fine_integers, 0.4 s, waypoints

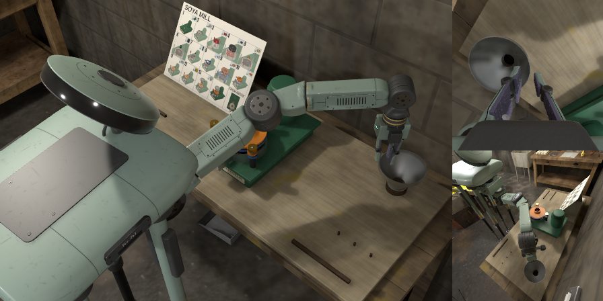R 753 -407 169, 0 1 -100, -62 79 0, 24. Base. Camera -312 -705 1285, 53 45 -72, 61 -79 -5
75341,-40720,16943,-10276,29630,54,2449,0,0,0

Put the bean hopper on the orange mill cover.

75001,-40643,13557,-10295,29668,-33,2448,-2,-18,-1
